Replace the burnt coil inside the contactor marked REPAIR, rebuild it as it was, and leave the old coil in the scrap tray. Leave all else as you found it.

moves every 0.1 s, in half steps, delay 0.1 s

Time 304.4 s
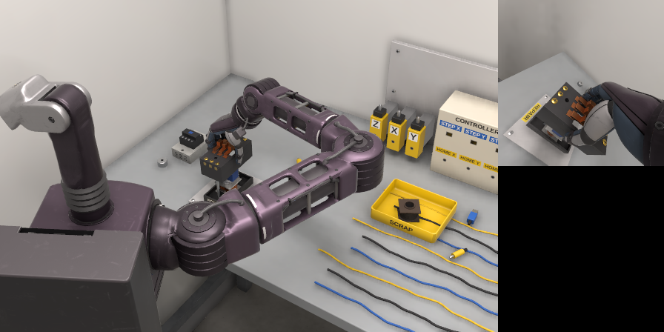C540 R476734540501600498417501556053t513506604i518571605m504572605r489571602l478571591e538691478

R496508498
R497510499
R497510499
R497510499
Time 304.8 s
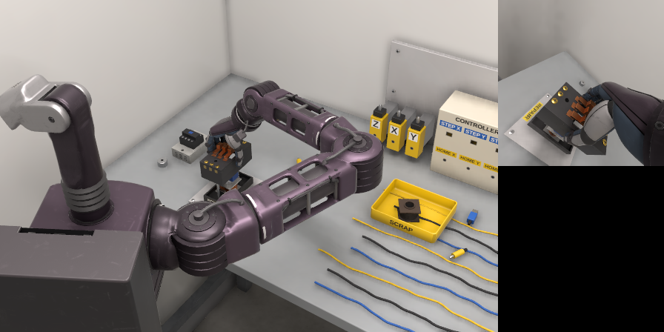C540 R476736540500600498417501555053t513506604i518571605m504572605r489571602l478571591e537692479

R499508498
R498508497
R498508497
R497510499
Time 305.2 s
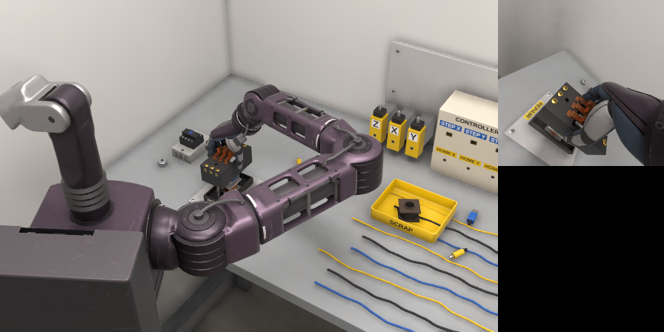C540 R476739540500600498417501555053t513506604i518571605m504572605r489571602l478571591e538693479

R497510499
R497510499
R499508498
R499508498
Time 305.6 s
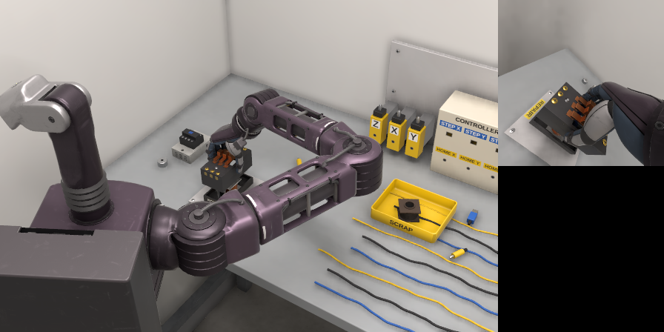C540 R476741540500600498417501555053t513506604i518571605m504572605r489571602l478571591e538693479

R499508498
R497508499
R497508499
R496510498
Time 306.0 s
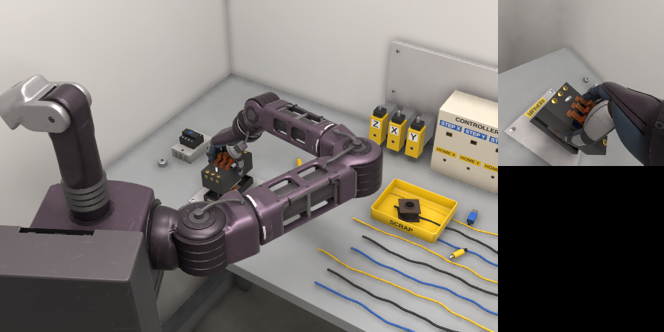C540 R476743540500600498417501555053t513506604i518571605m504572605r489571602l478571591e538694479

R498510497
R499508498
R497508499
R497508499
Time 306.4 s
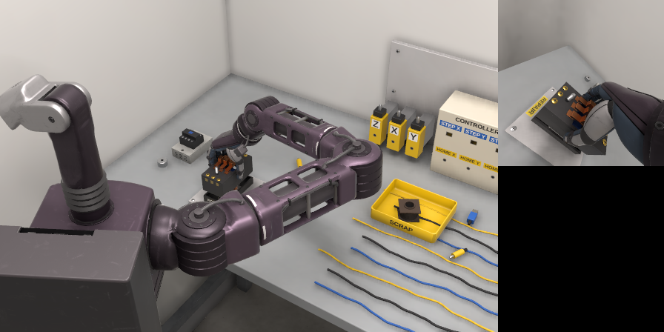C540 R476745540500600498417501555053t513506604i518571605m504572605r489571602l478571591e538695479

R497510499
R499510498
R499510498
R499508498
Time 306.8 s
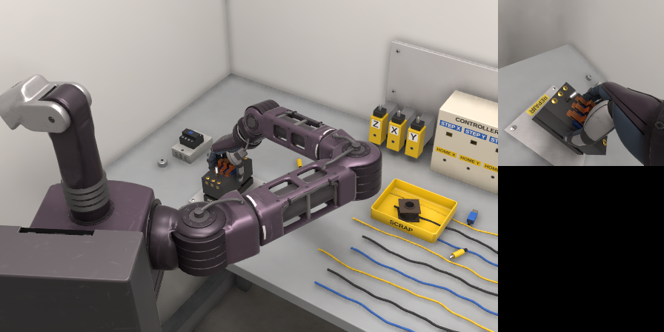C540 R476747540500600498417501555053t513506604i518571605m504572605r489571602l478571591e537696479

R497508499
R496508498
hold
hold
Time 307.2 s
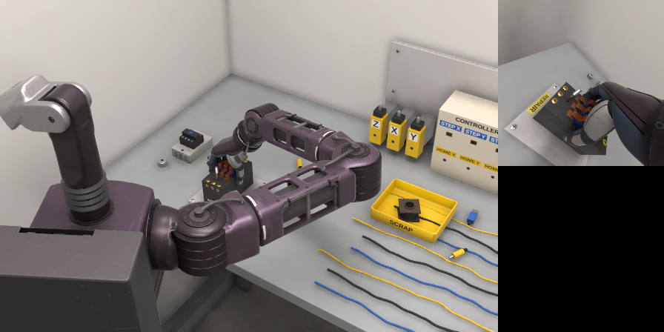C540 R476749540500600498417501555053t513506604i518571605m504571605r489571602l478571591e537697479

R499500498
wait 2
Rt499512499i500494500m500496499r500498500
Rt501500500i500500501m500499500r500499500l499500500
R497498499t500498500i500502500m500502500r500502500l500502500
R497494499t500496500i500504500m500505500r500505500l500504500
R499480498t499491500i500510499m500511500r500512500l501508498
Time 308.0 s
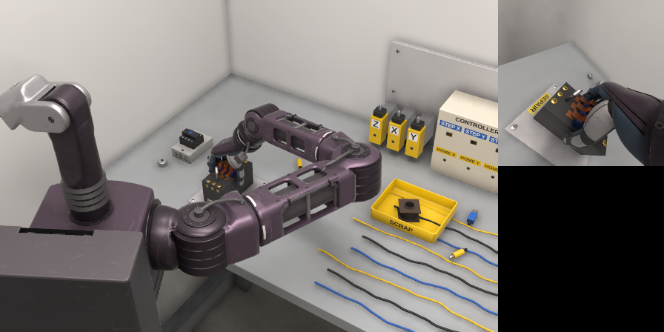C540 R476749540500600498417501555058t513503604i518574606m503574605r489573602l477573591e537697479

R497460499t499489500i500512500m500512500r500511500l500509497e502480499
R494434506t500493500i500508500m500508500r500508500e498466501
R487418517500502500500
R471428542
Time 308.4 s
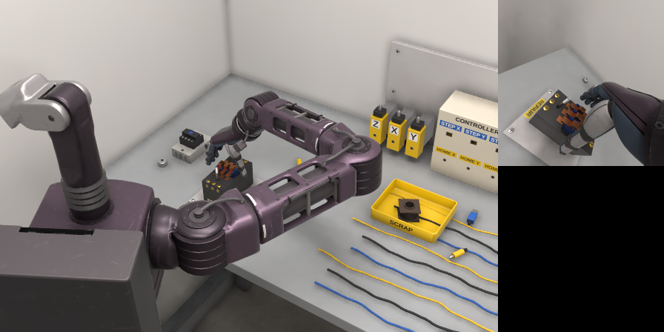C540 R475740541500600498417501555079t512493604i518585606m503584605r489584602l477582589e537694479

R457448566502504499500t500501500
R446472582
R443488589503504501500
R441498590
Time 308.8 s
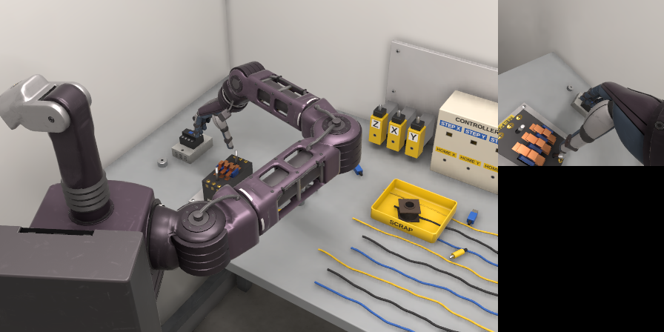C540 R467731554501600498418501557077t513494604i518584606m503585605r489585602l477582588e529689489

R443502589503504501500
R444510588e414506559
R447520584502504499500e407512556
R457538566e422518540
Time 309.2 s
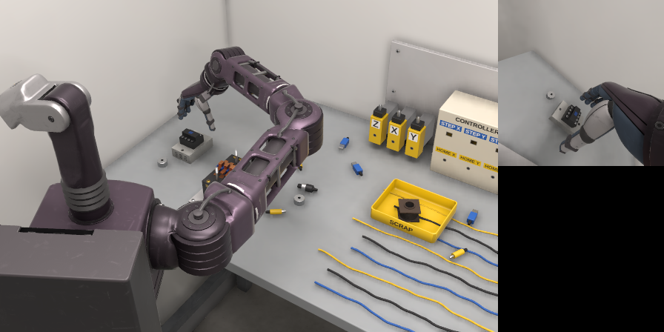C540 R456732574500600499419501559078t513494604i518584606m503585605r489585602l477582588e509691506

R469550546503502501500
R484544525504502500500
R493534508
R498518501
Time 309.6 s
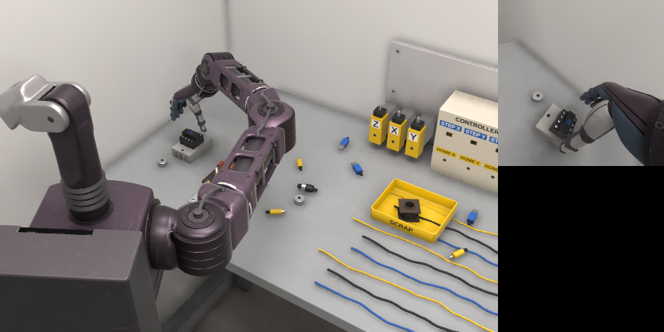C540 R452740581500600500420500560078t513494604i518584606m503585605r489585602l477582588e501694509

hold
hold
hold
R498516497
R501534497
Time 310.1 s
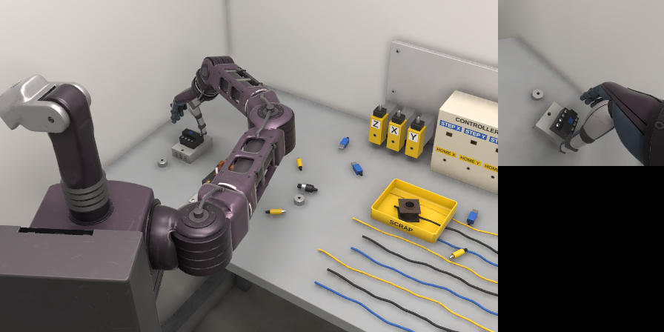C540 R452742581500600500420500560078t513494604i518584606m503585605r489585602l477582588e501696510

R501550497
R501554497500498500500
R500546496
R500536496
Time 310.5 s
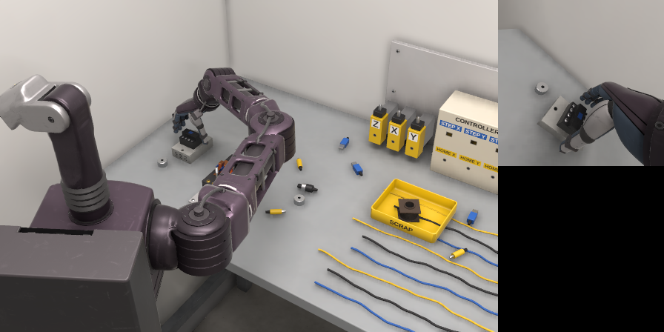C540 R452752581500600500420500559078t513494604i518584606m503585605r489585602l477582588e501702509

R499524498
R499518498
hold
hold
